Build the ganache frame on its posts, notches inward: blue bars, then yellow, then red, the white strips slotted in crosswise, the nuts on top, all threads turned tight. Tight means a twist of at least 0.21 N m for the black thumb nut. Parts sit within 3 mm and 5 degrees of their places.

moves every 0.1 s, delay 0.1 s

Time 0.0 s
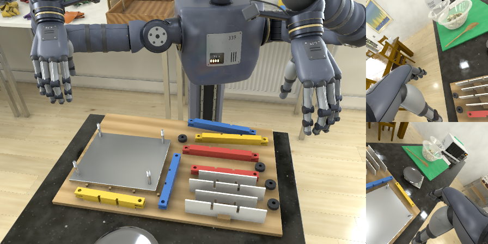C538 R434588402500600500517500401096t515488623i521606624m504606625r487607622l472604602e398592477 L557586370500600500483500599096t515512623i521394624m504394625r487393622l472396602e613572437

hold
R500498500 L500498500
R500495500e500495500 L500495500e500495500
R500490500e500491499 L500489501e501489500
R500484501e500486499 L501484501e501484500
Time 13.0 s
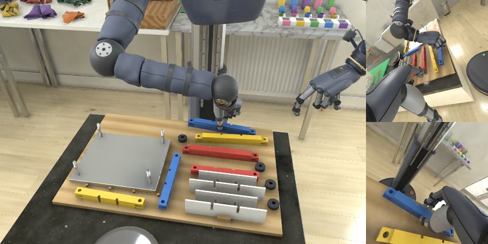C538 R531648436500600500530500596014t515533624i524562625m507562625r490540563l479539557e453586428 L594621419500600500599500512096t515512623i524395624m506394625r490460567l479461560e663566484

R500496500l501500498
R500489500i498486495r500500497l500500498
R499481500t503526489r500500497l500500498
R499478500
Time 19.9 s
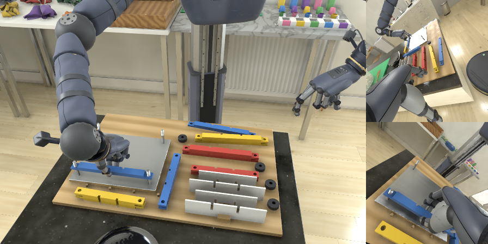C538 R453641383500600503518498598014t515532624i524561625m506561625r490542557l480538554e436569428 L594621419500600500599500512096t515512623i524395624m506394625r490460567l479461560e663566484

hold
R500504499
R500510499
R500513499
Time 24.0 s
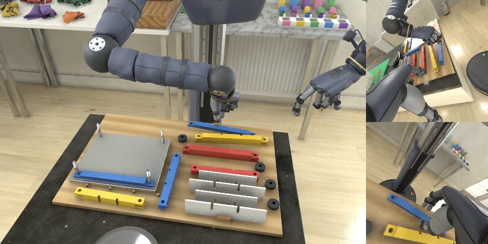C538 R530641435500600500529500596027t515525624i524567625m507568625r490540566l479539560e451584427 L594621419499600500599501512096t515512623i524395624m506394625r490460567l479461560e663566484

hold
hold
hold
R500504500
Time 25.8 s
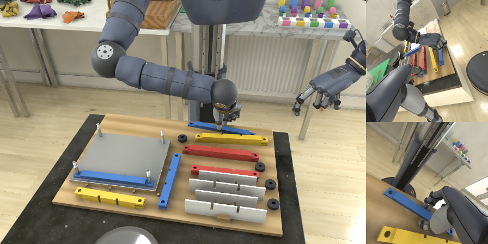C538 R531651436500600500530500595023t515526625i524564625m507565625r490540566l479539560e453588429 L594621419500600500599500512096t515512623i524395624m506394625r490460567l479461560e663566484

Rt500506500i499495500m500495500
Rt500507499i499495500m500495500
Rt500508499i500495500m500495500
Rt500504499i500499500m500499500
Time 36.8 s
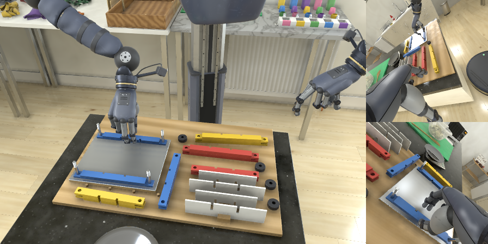C538 R464643418500600500501500400026t515526625i524568625m507567625r490540566l478539559e400555472 L594621419500600500599500512096t515512623i524395624m506394625r490460567l479461560e663566484

R524493470500466500500
R525495469500465500500
R524496469500466500500
R523496471500468500500
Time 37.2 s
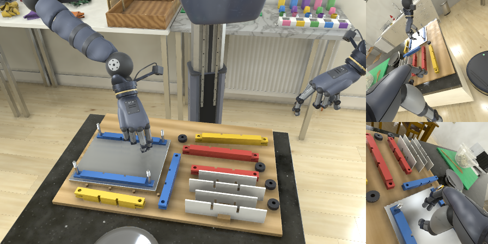C538 R474641405500600500548501412026t515526625i524568625m507567625r490540566l478539559e402559467 L594621419500600500599500512096t515512623i524395624m506394625r490460567l479461560e663566484

R522496473500469500500
R521497474499469500500
R521498474499469500500
R521498474500469500500
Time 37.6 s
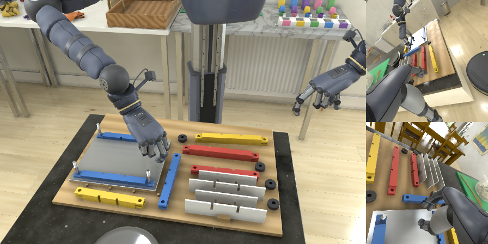C538 R483640393499600500582500442026t515526625i524568625m507567625r490540566l478539559e408563456 L594621419500600500599500512096t515512623i524395624m506394625r490460567l479461560e663566484

R521499475500471500500
R520501477500473499500
R515503484500480500500
R508503491500488500500
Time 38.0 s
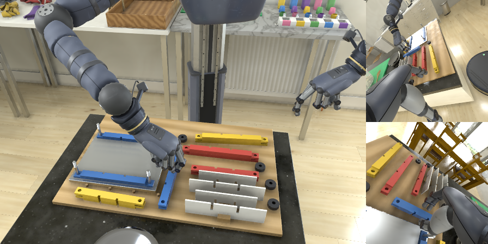C538 R491640383500600500597500476026t515526625i524568625m507567625r490540566l478539559e419570444 L594621419500600500599500512096t515512623i524395624m506394625r490460567l479461560e663566484

R503502497500495500500
hold
hold
hold
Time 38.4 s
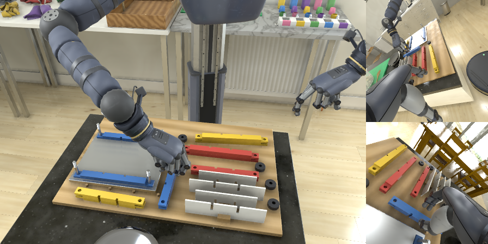C538 R492640382500600500598500481026t515526625i524568625m507567625r490540566l478539559e420571442 L594621419500600500599500512096t515512623i524395624m506394625r490460567l479461560e663566484

R500505500
R500510500
R499514501
R499516501499500500500
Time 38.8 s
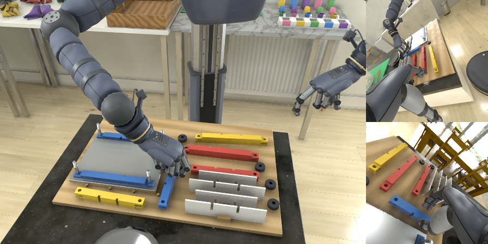C538 R491644382500600500598500481026t515526625i524568625m507567625r490540566l478539559e421572442 L594621419500600500599500512096t515512623i524395624m506394625r490460567l479461560e663566484

R500514500
R500509500
hold
R500501500
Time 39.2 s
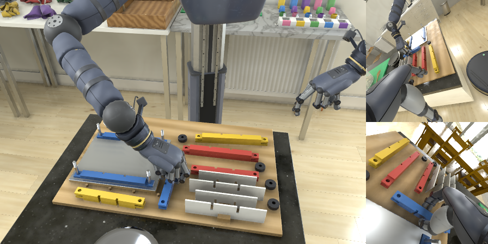C538 R491648382500600500598500481026t515526625i524568625m507567625r490540566l478539559e422574443 L594621419500600500599500512096t515512623i524395624m506394625r490460567l479461560e663566484

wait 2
Rt500505500i500496500m500495500
Rt500506500i500495500
Rt500506500i500495500m500495500
Rt500506500i500495500m500494500
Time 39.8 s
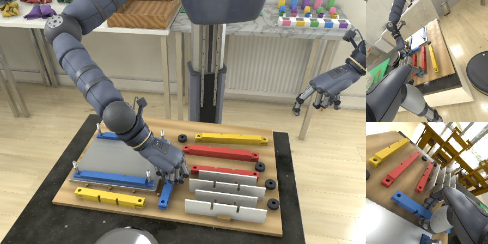C538 R491648382500600499598500481019t515530625i524564626m507564626r490540566l478539559e422574443 L594621419500600500599500512096t515512623i524395624m506394625r490460567l479461560e663566484

Rt500501500i500499500m500499500
Rt501512496i499495498m499495497r500500499
Rt502522491i498490496m499490494r500500497l501500497
Rt503530488i498486495m499486494
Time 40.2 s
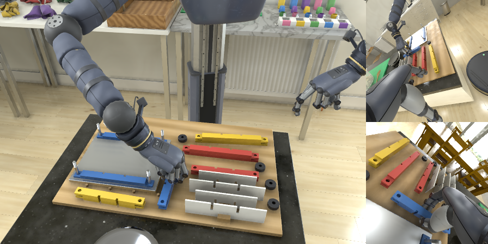C538 R491648382500600499598500481015t516532624i523562625m506562625r490540565l479539559e422574443 L594621419500600500599500512096t515512623i524395624m506394625r490460567l479461560e663566484

Rt503528488r500500497
R500497501t502527489m499487494r500500497l501500498
R501492501l501501498
R500484500i498486495r500500497l500500498
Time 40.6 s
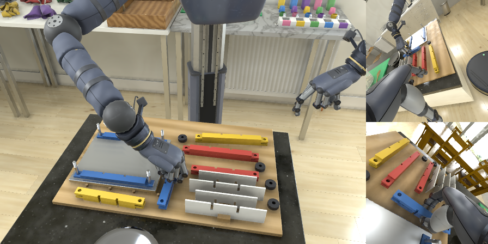C538 R492647382500600500598500481014t515533624i524562625m506562625r490540561l479539555e422574443 L594621419500600500599500512096t515512623i524395624m506394625r490460567l479461560e663566484

R500479499m500487494r500500497l500500498
R500479500
R500484501r500501497l500501498
R500491500
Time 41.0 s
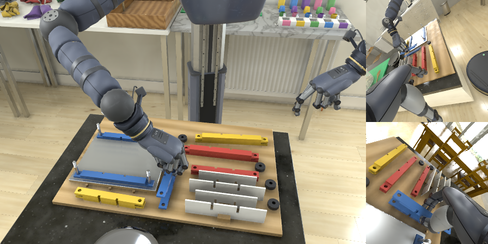C538 R491639382500600499598500481014t515533624i524562625m506562625r490540558l479540553e420570443 L594621419500600500599500512096t515512623i524395624m506394625r490460567l479461560e663566484

hold
R500499500
Rr499501499l500501499
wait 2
Rr500501500l501498502
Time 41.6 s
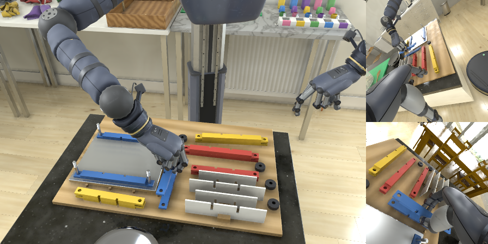C538 R491638382500600499598500481014t515533624i524562625m506562625r490541556l478541551e419570443 L594621419500600500599500512096t515512623i524395624m506394625r490460567l479461560e663566484

hold
hold
Rl502498502
hold
Rl501499501
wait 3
R500495500
R499489501500502500500
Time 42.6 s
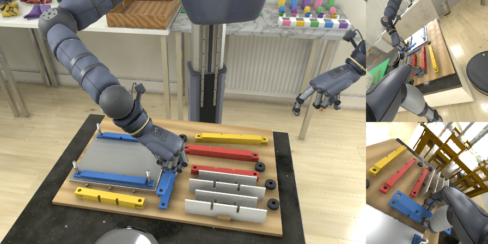C538 R491638382500600500598500481014t515533624i524562625m506562625r490542557l479538554e419570443 L594621419500600500599500512096t515512623i524395624m506394625r490460567l479461560e663566484

R494484502500508500500
R489484504500516500500
R482486507500526500500
R477491511500535500500
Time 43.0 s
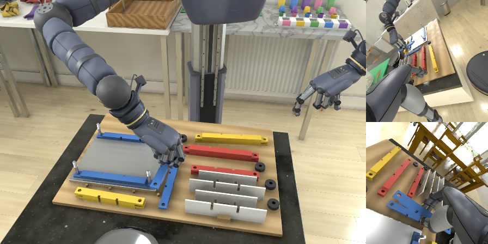C538 R488632383500600499593500464014t515533624i524562625m506562625r490542557l479538554e413565449 L594621419499600500599501512096t515512623i524395624m506394625r490460567l479461560e663566484

R474495512500538500500
R475498511501538499500
R476500510501538499500
R475500509500539500500
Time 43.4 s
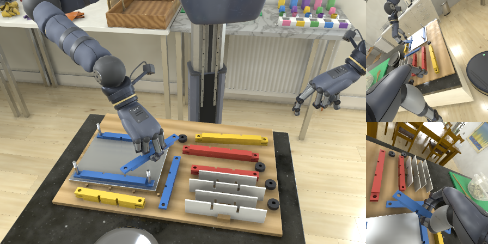C538 R477630388500600500561500421014t515533624i524562625m506562625r490542557l479538554e405559459 L594621419500600500599500512096t515512623i524395624m506394625r490460567l479461560e663566484

R473500510500541500500
R471499510500544500500
R470499511500546500500
R470500512500547500500
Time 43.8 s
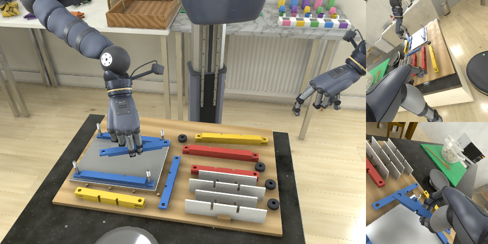C538 R466630393500600500505500400014t515533624i524562625m506562625r490542557l479538554e403558465 L594621419500600500599501512096t515512623i524395624m506394625r490460567l479461560e663566484

R470500512500547500500
R469500511500547500500
R469501512500547501500e505509492
R469501513501547501500e506508490
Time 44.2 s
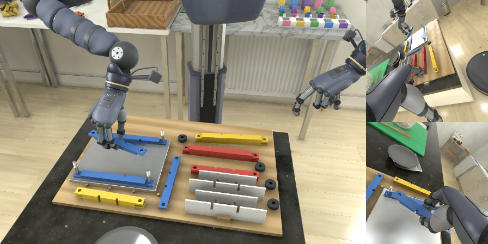C538 R453630398501600499440500420014t515533624i524562625m506562625r490542557l479538554e404561464 L594621419500600500599500512096t515512623i524395624m506394625r490460567l479461560e663566484

R470500512501547500500
R470501512501547500500
R471503512501544500500
R475506511502538500500
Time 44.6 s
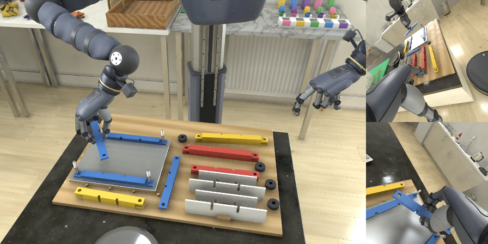C538 R440630403500600498403500475014t515533624i524562625m506562625r490542557l479538554e406564461 L594621419500600500599500512096t515512623i524395624m506394625r490460567l479461560e663566484

R481509508502530500500
R488511505501519500500
R494510503500510501500
R498507501
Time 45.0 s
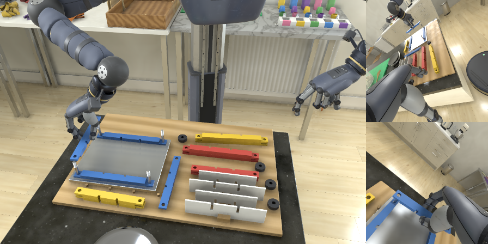C538 R433634407500600500401500513014t515533624i524562625m506562625r490542557l479538554e407567461 L594621419500600500599500512096t515512623i524395624m506394625r490460567l479461560e663566484

R500504500
hold
hold
R500502501
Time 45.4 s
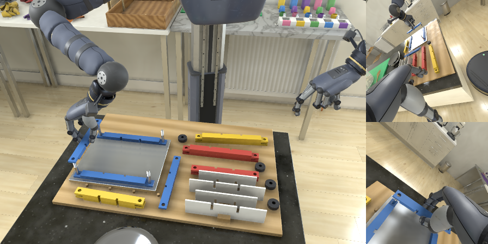C538 R432636407499600500401499515014t515533624i524562625m506562625r490542557l479538554e407567460 L594621419500600500599500512096t515512623i524395624m506394625r490460567l479461560e663566484

R500503501501501500500
R500503501
R500502500
R500503500
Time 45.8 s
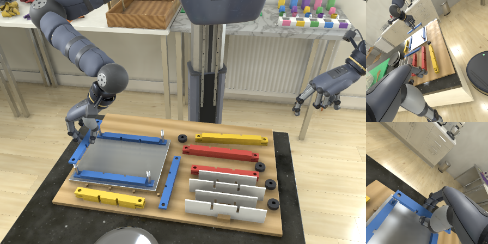C538 R432637407499600501401499516014t515533624i524562625m506562625r490542557l479538554e408568460 L594621419500600500599500512096t515512623i524395624m506394625r490460567l479461560e663566484

R500504500
hold
hold
hold
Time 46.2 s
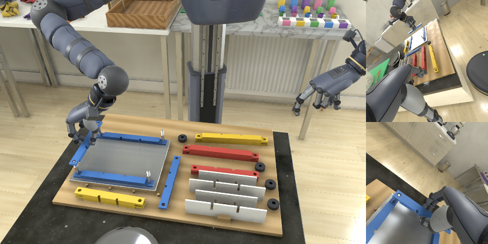C538 R432638407499600501401499516014t515533624i524562625m506562625r490542557l479538554e408569460 L594621419500600500599500512096t515512623i524395624m506394625r490460567l479461560e663566484

R500504501
R499509501
R499509500500499501500
R499507499
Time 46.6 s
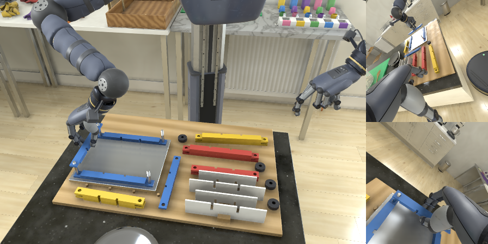C538 R432641407498600501401498515014t515533624i524562625m506562625r490542557l479538554e408570460 L594621419500600500599500512096t515512623i524395624m506394625r490460567l479461560e663566484

R499505499
R500503500
R501501501
R502501502
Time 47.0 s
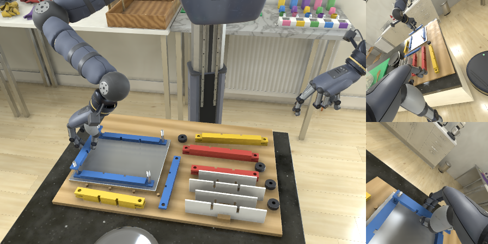C538 R432642407498600501401498515014t515533624i524562625m506562625r490542557l479538554e409570460 L594621419500600500599501512096t515512623i524395624m506394625r490460567l479461560e663566484

R502501502
hold
R500501501
R499502500
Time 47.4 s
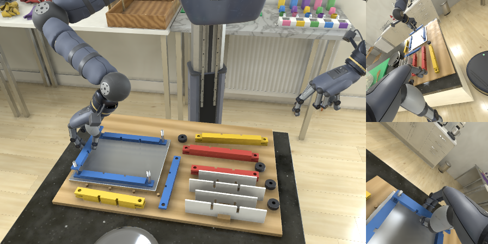C538 R432643407498600501401498515014t516533624i524562625m506562625r490542557l479538554e409571460 L594621419500600500599500512096t515512623i524395624m506394625r490460567l479461560e663566484

hold
hold
hold
R500504500
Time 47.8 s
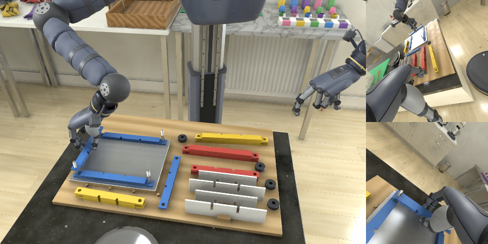C538 R432643407498600501401498515014t515533624i524562625m506562625r490542557l479538554e409571460 L594621419500600500599500512096t515512623i524395624m506394625r490460567l479461560e663566484

R499508500
R499510500
R499510500
R499509501
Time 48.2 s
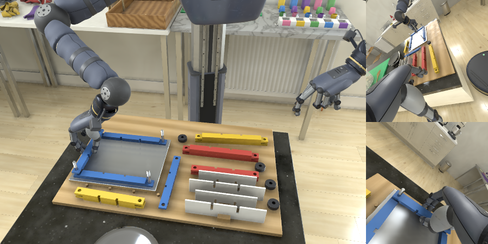C538 R432647407498600501401498515014t515532624i524562625m506561625r490542557l479538554e410573460 L594621419499600500599501512096t515512623i524395624m506394625r490460567l479461560e663566484

R500506501
hold
Rt502523491
R499502500500500500500
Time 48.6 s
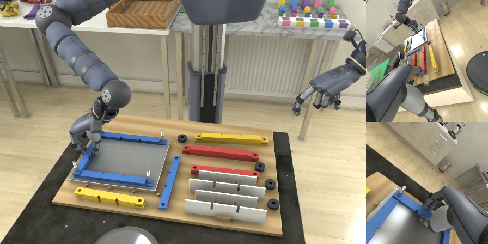C538 R432648407498600500401498515014t515532624i524562625m506561625r490542557l479538554e410573460 L594621419500600500599501512096t515512623i524395624m506394625r490460567l479461560e663566484

hold
R500503500t501518494i498490497m499490496l500500501
Rt500506498i500497499m500497499l500500501
Rt500499500i500501500m500501500l501500500
Rt500498500i500502500m500502500l501500500
Rt500497500i500503500m500503500
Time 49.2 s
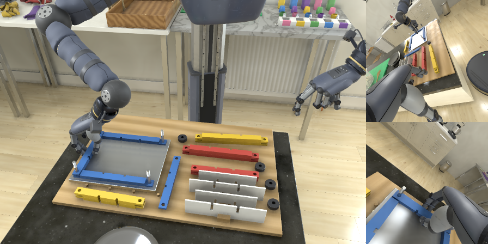C538 R432648407498600500401498515017t515531624i524563625m506563625r490542557l479538554e410573460 L594621419499600500599501512096t515512623i524395624m506394625r490460567l479461560e663566484

Rt500496500i500504500m500504500
Rt500494501i500504500m500504500r500499502l500500502
R500502500t500493501i500502500r500498506
R500501500t499493501i500501500m500502500l500501504
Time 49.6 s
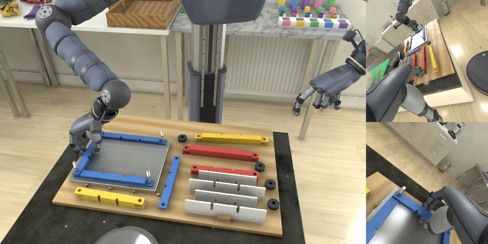C538 R432648407498600500401498515023t516529624i524568625m506567625r490541559l479538556e410573460 L594621419500600500599501512096t515512623i524395624m506394625r490460567l479461560e663566484

R500497500t499493501
R501491500t499494501r500500502l500501503
R501479499t500498500r500500502e496489499
R500470500t500502500r500500502e494485500
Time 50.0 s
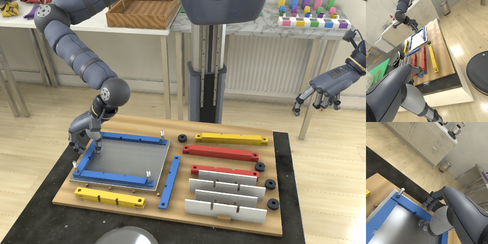C538 R432644407498600500401498515030t515523625i524568625m506568625r490540564l479539559e409571460 L594621419500600500599500512096t515512623i524395624m506394625r490460567l479461560e663566484

R500466501t500503500r500500502e493483501
R500467501
R500475500r500500501
R500485500
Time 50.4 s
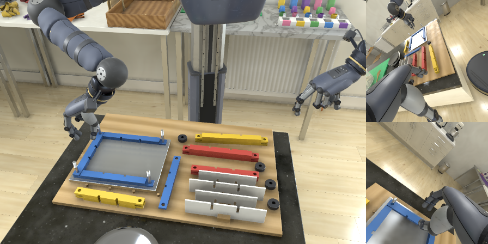C538 R432631407498600500401498515027t515525625i524568625m506568625r490540566l479539559e406565460 L594621419500600500599500512096t515512623i524395624m506394625r490460567l479461560e663566484

R500493500
hold
R500500500
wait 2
B500500504
B500500511
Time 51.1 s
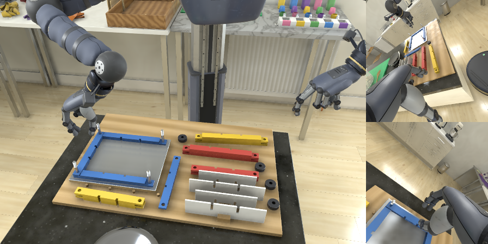C538 R432629407498600500401498515027t515525625i524568625m506568625r490540566l479539560e406564460 L594621419500600500599500512096t515512623i524395624m506394625r490460567l479461560e663566484

B500500520
R501499500 B500500528
B500500536
L502500501 B500500543
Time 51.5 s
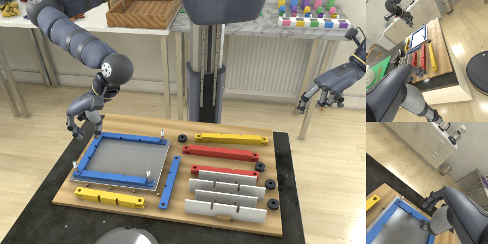C538 R439629401498600500400498509027t515525625i524568625m506568625r490540566l479539560e411564451 L600621423500600500598500519096t515512623i524395624m506394625r490460567l479461560e665566494

R501500499 B500500550
B500500557
B500500562
B500500567
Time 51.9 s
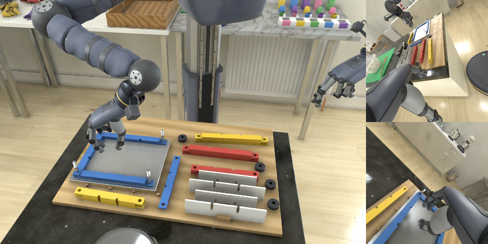C538 R459629388498600500400498493027t515525625i524568625m506568625r490540566l479539560e424564432 L615621435500600500594500534096t515512623i524395624m506394625r490460567l479461560e668566517

B500500572
B500500576
R501500501 B500500579
B500500582
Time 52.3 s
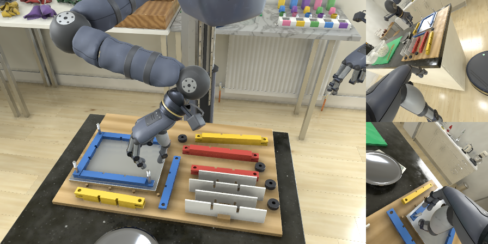C538 R489629375498600500404498472027t515525625i524568625m506568625r490540566l479539560e447564410 L631621455500600500585500553096t515512623i524395624m506394625r490460567l479461560e665566547

L500500501 B500500584
R500499500 B500500585
B500500585
B500500584
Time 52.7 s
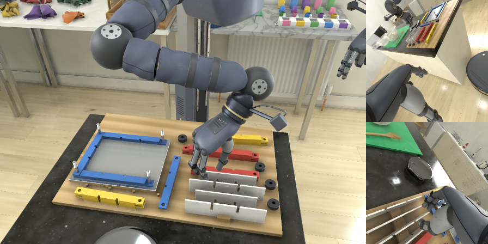C538 R527629370498600499414498449027t515525625i524568625m506568625r490540566l479539560e477565393 L644621482500600500569501573096t515512623i524395624m506394625r490460567l479461560e654566580

B500500582
B500500580
B500500577
B500500573
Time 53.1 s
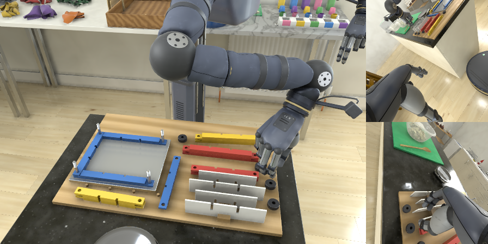C538 R563629373498600499429498430027t515525625i524568625m506568625r490540566l479539560e509565383 L650621511500600499549501587096t515512623i524395624m506394625r490460567l479461560e636566608

B500500569
R499500500 B500500564
B500500558
B500500551
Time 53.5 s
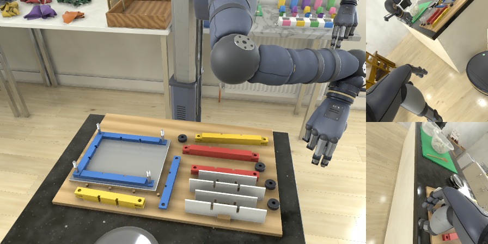C538 R592629383499600498445498417027t515525625i524568625m506568625r490540566l479539560e535564382 L649621535500600499531501595096t515512623i524395624m506394625r490460567l479461560e617566626

L500500499 B500500544
R499500499 B500500536
B500500529
L500499499 B500500521
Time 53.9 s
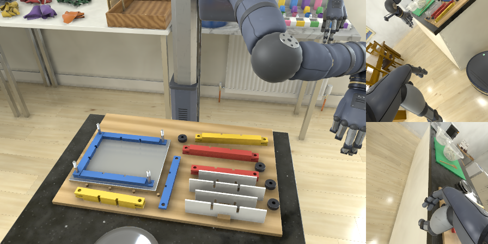C538 R608629391499600498455498411027t515525625i524568625m506568625r490540566l479539560e551564383 L646621549500600499519501598096t515512623i524395624m506394625r490460567l479461560e605566635

B500500514
R499500499 B499500506
L500500499 B492500501
B478500499
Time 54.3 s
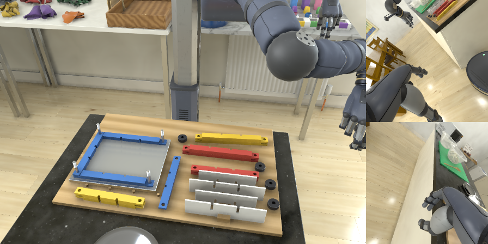C538 R613629394499600498459498409027t515525625i524568625m506568625r490540566l479539560e553564384 L645621553500600499515501599096t515512623i524395624m506394625r490460567l479461560e601566637

B462500499
B450500499
B444500499
R495498501 B442500500
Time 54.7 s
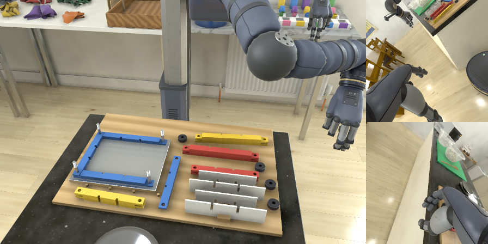C538 R596629395499600498458498409027t515525625i524568625m506568625r490540566l479539560e533564386 L629621555500600500515500599096t515512623i524395624m506394625r490460567l479461560e582566639

B446500500
B456500500
B469500500
B484500500
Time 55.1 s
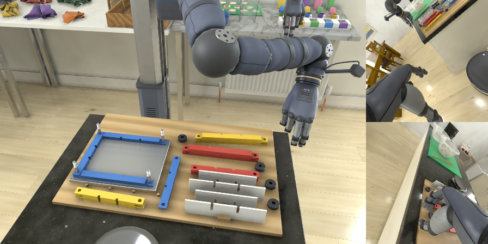C538 R573628398500600498458498409027t515525625i524568625m506568625r490540566l479539560e514564388 L606621557501600499515500599096t515512623i524395624m506394625r490460567l479461560e563566641

B496500497
B501500488
B501500477
L500500498 B500500465
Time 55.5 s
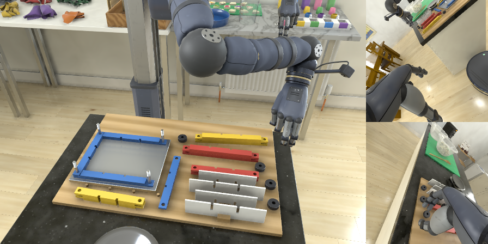C538 R569629396499600498456498410027t515525625i524568625m506568625r490540566l479539560e509564387 L606621555500600499517501598096t515512623i524395624m506394625r490460567l479461560e565566639

R496499498 L497498498501501500500 B500500455
B500500446
B500500439
R501501500 L501501499 B500500432
